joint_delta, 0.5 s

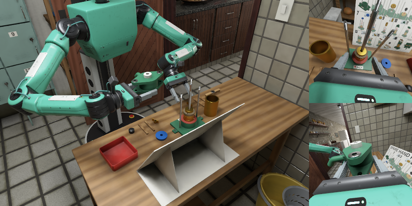R joints 42 56 -39 95 -32 53 -76, 627 -230 322, 21 98 1, 98 -21 -1, 76. L joints 56 28 -76 113 14 -75 -113, 623 18 146, 76 -21 -62, -26 -97 1, 74. Torso joints 629. Base. Camera 1154 -720 768, -57 57 -59, 72 69 -3

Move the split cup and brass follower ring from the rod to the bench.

R499500502502503499500484 L506465499461523467503500 B500500500
